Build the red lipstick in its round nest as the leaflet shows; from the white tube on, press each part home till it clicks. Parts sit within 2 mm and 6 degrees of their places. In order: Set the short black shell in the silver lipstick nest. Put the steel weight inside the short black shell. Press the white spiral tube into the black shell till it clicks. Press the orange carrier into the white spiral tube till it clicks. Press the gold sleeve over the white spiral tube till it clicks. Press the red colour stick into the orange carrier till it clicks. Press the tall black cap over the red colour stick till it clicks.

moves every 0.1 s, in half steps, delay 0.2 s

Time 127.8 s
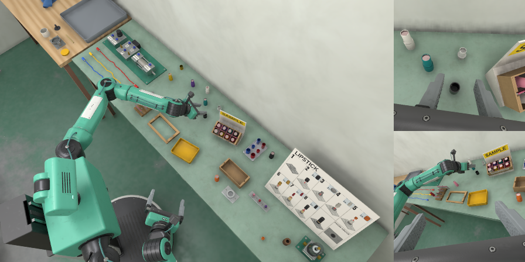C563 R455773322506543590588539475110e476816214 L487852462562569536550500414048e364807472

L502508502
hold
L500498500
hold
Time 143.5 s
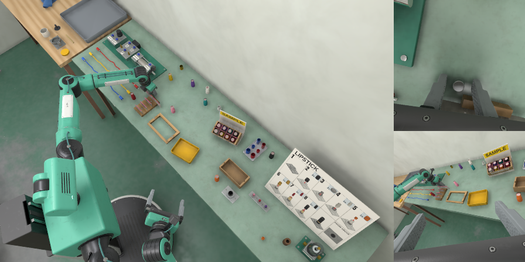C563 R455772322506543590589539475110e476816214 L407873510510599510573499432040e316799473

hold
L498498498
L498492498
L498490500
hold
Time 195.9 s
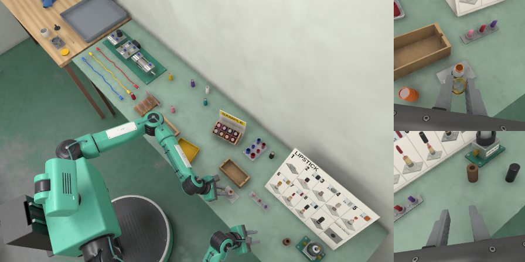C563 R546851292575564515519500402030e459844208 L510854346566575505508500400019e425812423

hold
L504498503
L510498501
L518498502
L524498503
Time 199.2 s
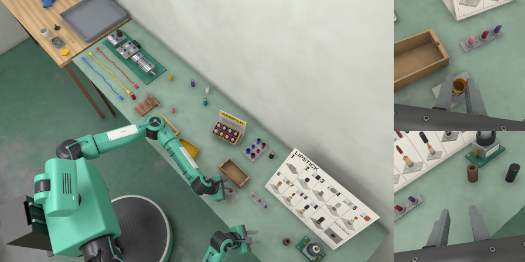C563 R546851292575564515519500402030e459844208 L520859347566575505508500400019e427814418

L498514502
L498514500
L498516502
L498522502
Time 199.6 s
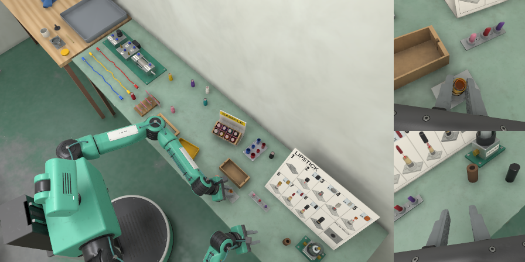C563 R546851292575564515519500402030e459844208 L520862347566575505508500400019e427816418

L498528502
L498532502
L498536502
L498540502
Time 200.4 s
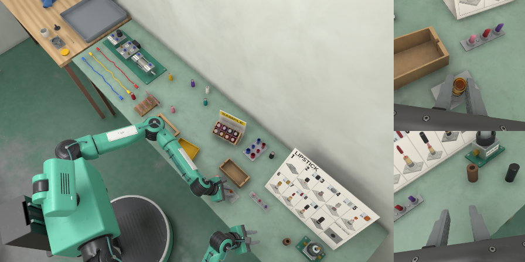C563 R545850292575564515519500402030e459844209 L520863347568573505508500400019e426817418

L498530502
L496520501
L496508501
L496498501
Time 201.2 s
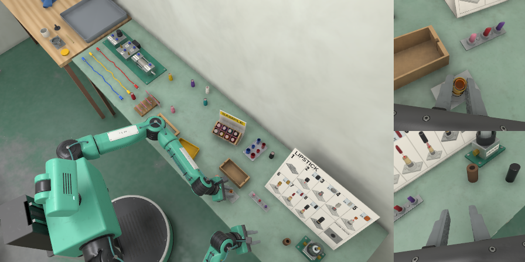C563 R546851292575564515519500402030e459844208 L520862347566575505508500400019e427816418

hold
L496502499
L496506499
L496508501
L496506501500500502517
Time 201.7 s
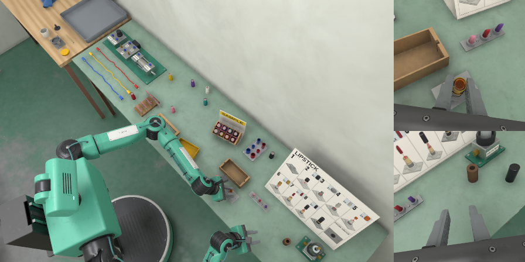C563 R546850292575564515519500402030e459844208 L520861347566575505508500400019e427815418

hold
hold
hold
hold
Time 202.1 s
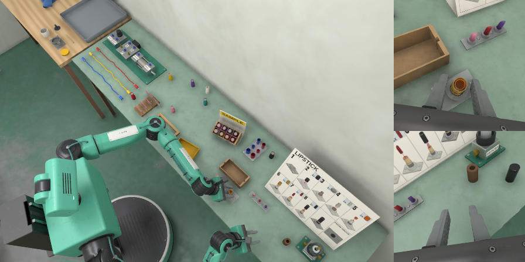C563 R546850292575564515519500402030e459844208 L520863347565576505508500400036e427816418

hold
R497490506 L490490501
R500482516 L480478501
R502484545500496500500 L464464509
R506494572500490500500 L447456521500500498500
R508502590500478498500 L433462543501500496500
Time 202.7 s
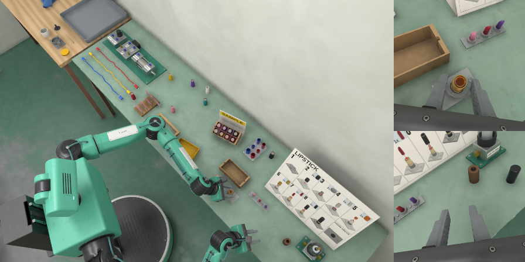C563 R546849294575564515519500402030e460844210 L518861347565576505508500400036e426815419

R508508598501468496500 L425470562501502492500
R508510600501464496500 L419476571501502490500
R507510596501464496500 L419480573500502488500
R510514590503468496500e515510553 L421482574502502488500
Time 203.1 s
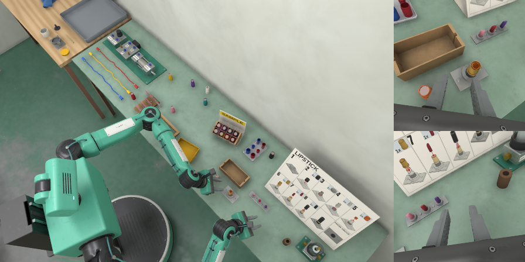C563 R548850312573564526533500406030e466846221 L505853356568573505507500400036e419812432

R513516581503474496500e513512554 L421484574501502490500
R514520560502482498500 L427486571501502490500
R515518538 L439492564501502492500
R510512518500498500500 L461502549
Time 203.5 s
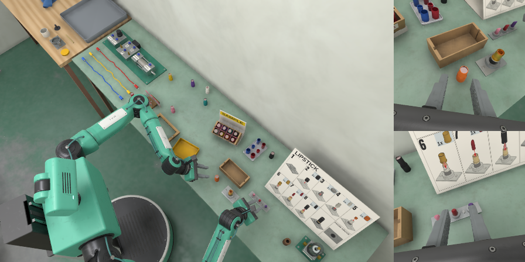C563 R551854333565562544556500417030e470848233 L486849373574567504506500400036e399811454

R503506506 L483512534500500498500
L498512516
L501506506
L500502500
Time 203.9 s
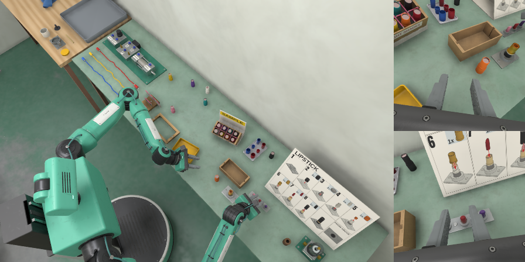C563 R553856336564562545557500418030e471848236 L480849382577564504505500400036e390811460

R498498500
hold
hold
hold
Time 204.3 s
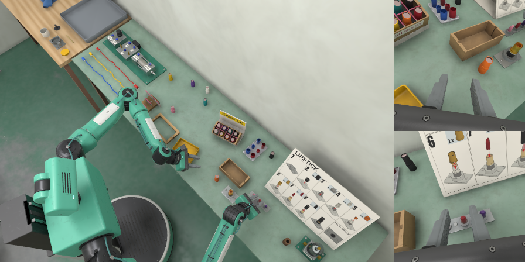C563 R554857337564562545557500418030e471848236 L480850383577564504505500400036e390812460

hold
L500498500
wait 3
R502502500
R508508503
R511518506
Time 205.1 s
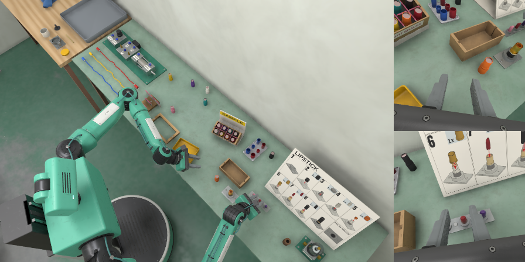C563 R554857337564562545557500418030e471848236 L480850383577564504505500400036e390812460

R511526506
R506530503
R500532500
R498526500
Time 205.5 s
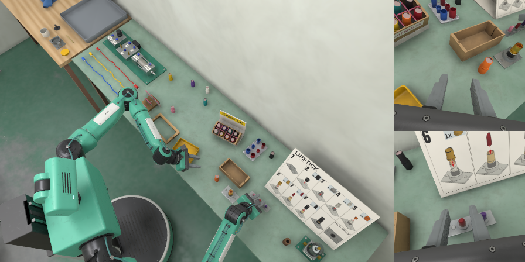C563 R556862338564562545557500418030e471849237 L480850383577564504505500400036e390812460

R498520500
R498510502
hold
hold
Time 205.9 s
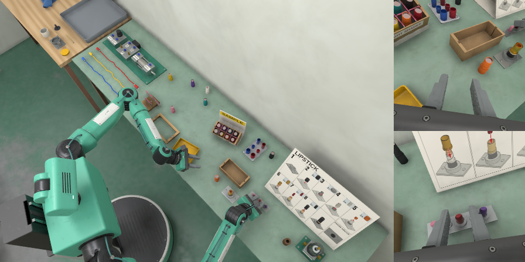C563 R556867338564562545557500418030e469851237 L480850383577564504505500400036e390812460

R498498500500500500478
hold
hold
hold
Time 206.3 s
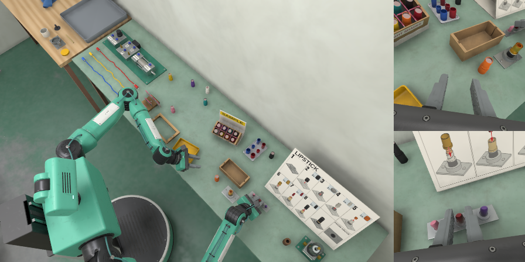C563 R556868338564562545557500418011e469851238 L480850383577564504505500400036e390812460

hold
hold
R498486500
R496474499
R486454500
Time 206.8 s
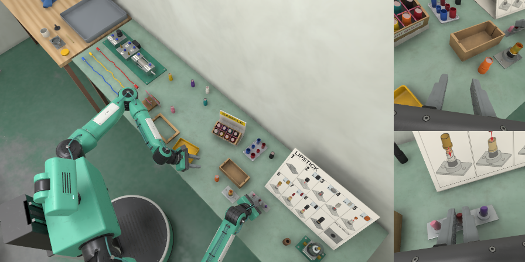C563 R556867338564562545557500418010e469851238 L480850383577564504505500400036e390812460

R472440500e506492499
R447438501
R425446504
R409460503500502500500
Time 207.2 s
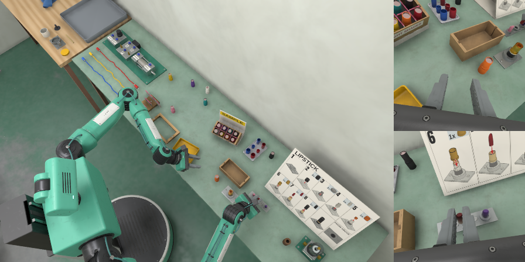C563 R552857338564562545557500418010e471849237 L480850383577564504505500400036e390812460

R402476505
R400488504500502500500e480520495
R402494505e480524499
R406498505e482522501
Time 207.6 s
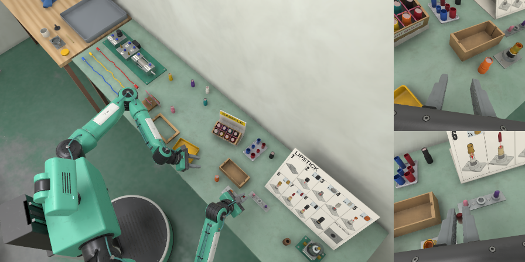C563 R533850339565561545556500417010e469850233 L480850383577564504505500400036e390812460

R418502507
R442506510500502500500
R466510513
R486508510
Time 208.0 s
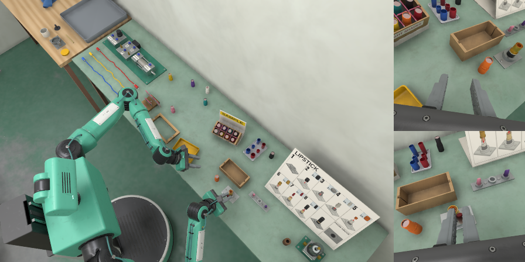C563 R515850340566561544556500417010e465854233 L480850383577564504505500400036e390812460

R497504506
L498498498
hold
hold
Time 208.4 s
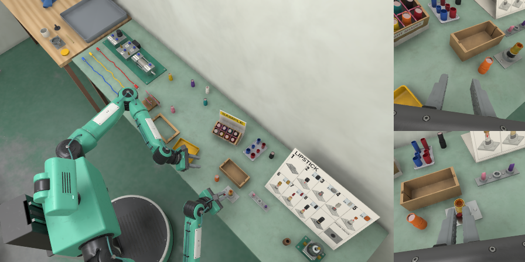C563 R512852342566561544555500417010e464856234 L480850383577564504505500400036e390812460

hold
R504498503
R509498507
R514498512
R518498515
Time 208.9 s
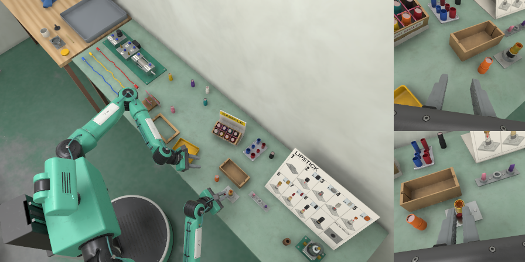C563 R513852342566561544555500417010e464856235 L480850383577564504505500400036e390812460

R522500517
R522502515
R516502512
R511500510
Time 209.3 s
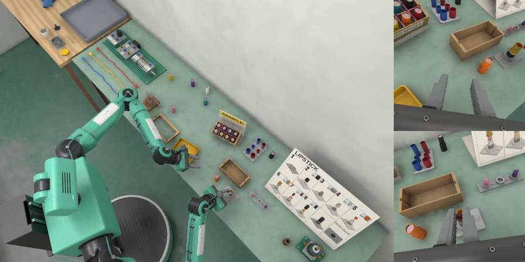C563 R518852346566561544555500417010e466856238 L480850383577564504505500400036e390812460

R505500505
R502500502
R500502500
R500504500
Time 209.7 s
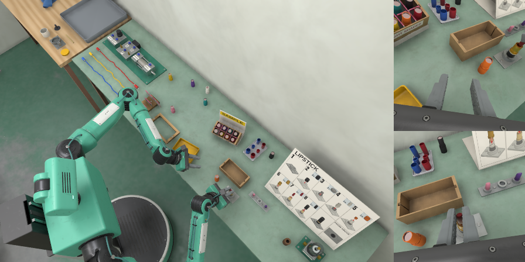C563 R520853348566561544555500417010e467855240 L480850383577564504505500400036e390812460

R498506498
R498506498
R498506500
R498506500
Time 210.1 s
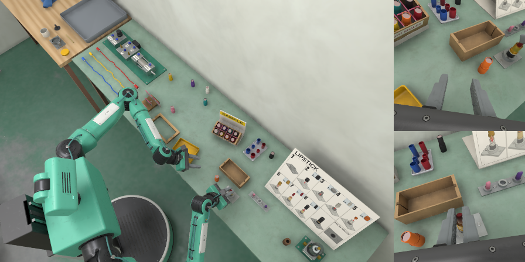C563 R520854348566561544555500417010e466856240 L480850383577564504505500400036e390812460

R498506500
Re497506506
hold
R498500500
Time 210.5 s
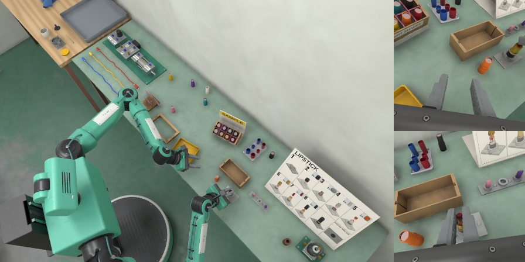C563 R520855348566561544555500417010e465857240 L480850383577564504505500400036e390812460

L498498500
R498506500
R498510500
R498514500
R498518498
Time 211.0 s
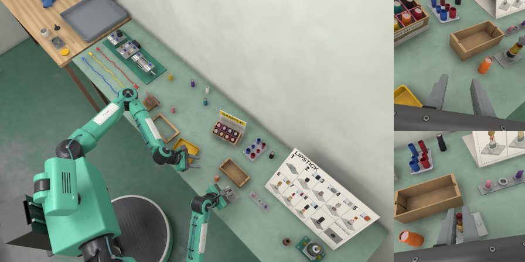C563 R520855348566561544555500417010e465857240 L480850383577564504505500400036e390812460

R500520498
R498516500
R498516500
hold
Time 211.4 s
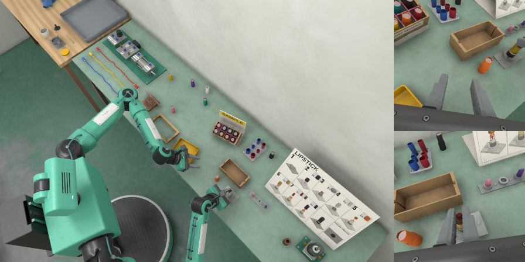C563 R520857348566560544555500417010e465857239 L480850383577564504505500400036e390812460

hold
R498508500
R498502500
R500496500
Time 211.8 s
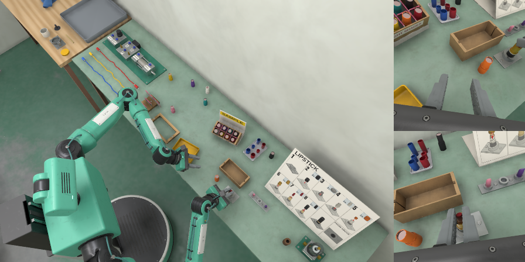C563 R520857348567560544555500417010e464858239 L480850383577564504505500400036e390812460

R498492500
R498488500
R496488499
hold
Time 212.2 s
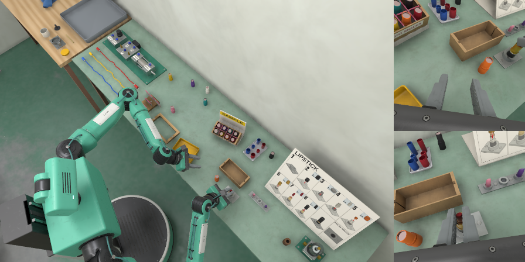C563 R520856348566561544555500417010e465857240 L480851383577564504505500400036e390812460

R498496500
hold
hold
R498502498
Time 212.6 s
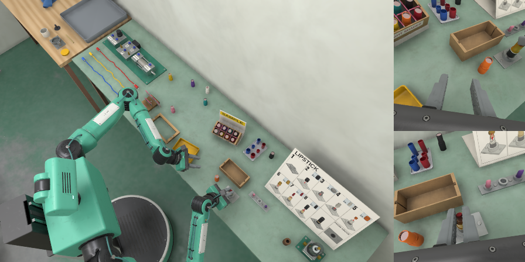C563 R520855348566561544555500417010e466857240 L480850383577564504505500400036e390812460

R498506498
R498508500
R498506500500500500517
hold
hold
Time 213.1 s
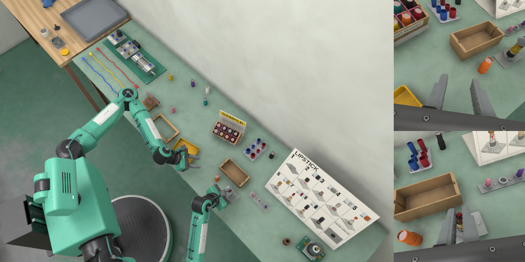C563 R520857348566561544555500417010e465857239 L480850383577564504505500400036e390812460

hold
hold
hold
R491490495
R486482488
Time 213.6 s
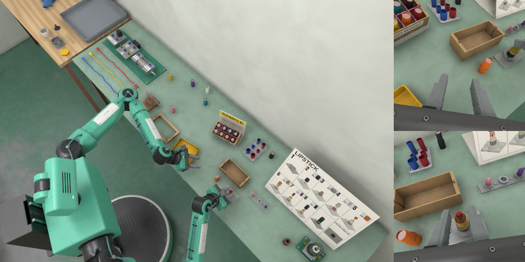C563 R520857348566561544555500417027e465857239 L480850383577564504505500400036e390812460

R488468468e501490480
R499458449500502500521e501482464
R522460426500506500500e501474448
R544466413500510500500e498470441
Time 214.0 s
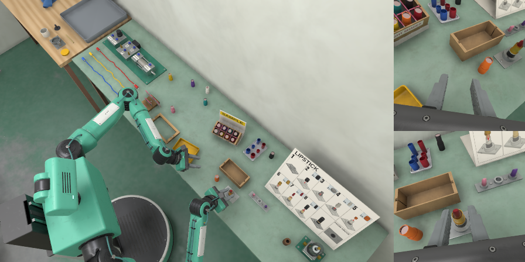C563 R519852343566561544555500416028e465856237 L480850383577564504505500400036e390812460

R557474411500514498500
R565478410500518498500
R565484412500520500500
R565486410500522498500e491480462
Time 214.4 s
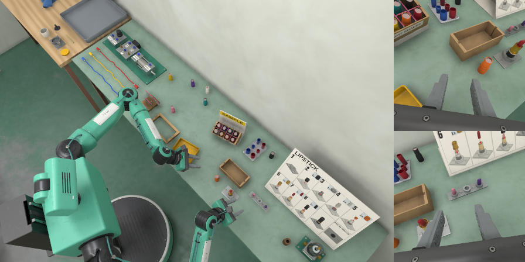C563 R529846325570561538548500412048e464850224 L480850383577564504505500400036e390812460

R565490408500524498500e491484466
R568496406500526498500e492484471
R567498408500524498500e493484475
R565502410500524498500e493486479
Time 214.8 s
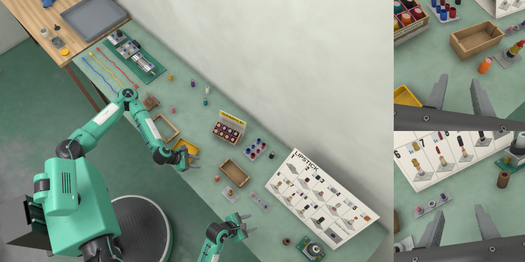C563 R543844305575561526532500405048e463845215 L480850383577564504505500400036e390812460

R565506408500524498500e495488481
R565510410500522498500e496490485
R565512412498520500500e497492490
R562514416498518500500
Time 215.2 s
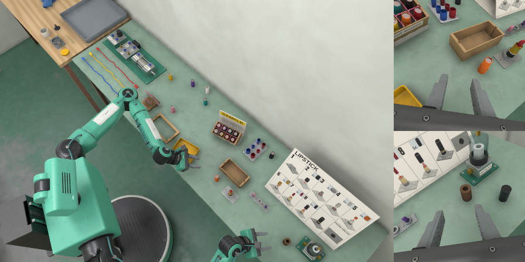C563 R558845285579560513515501401048e461841209 L480851383577564504505500400036e390812460

R559518425500516498500
R555520437500512498500
R544520458500508498500
R530518476
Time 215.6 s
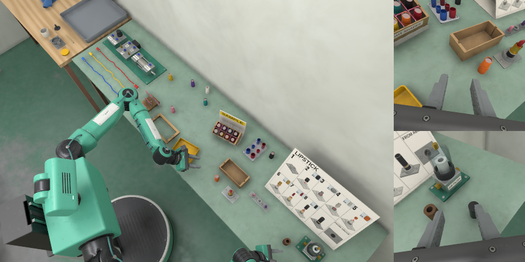C563 R573850266580559502502500400048e460839206 L480850383577564504505500400036e390812460

R516512490
R506502497
R500498502
hold
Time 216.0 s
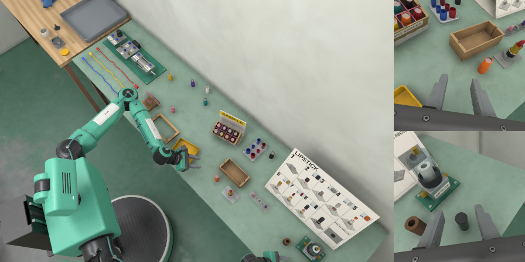C563 R578853262581559500500500400048e461839207 L480850383577564504505500400036e390812460

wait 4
R498496502
hold
R496496501
R496496501
hold
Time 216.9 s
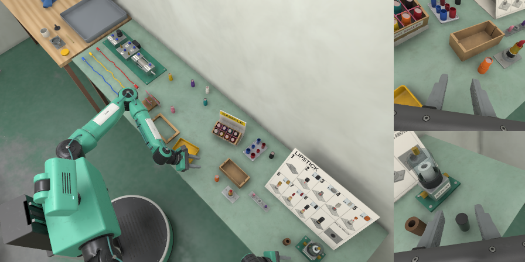C563 R578853263581559501501500400048e461839207 L480850383577564504505500400036e390812460

hold
R502502500
R508510501
R510522501
R508530501
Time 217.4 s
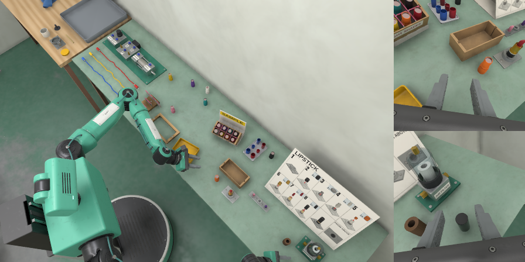C563 R579854263581559501501500400048e461839208 L480850383577564504505500400036e390812460

R504534501
R500534500
R498528500
R498520502e498516512
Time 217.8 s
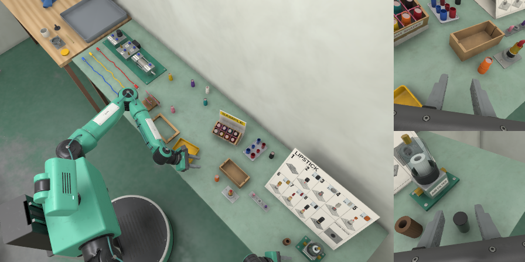C563 R581861263581559501501500400048e461841209 L480850383577564504505500400036e390812460

R498510502
hold
R498498500
R496498499500500500460
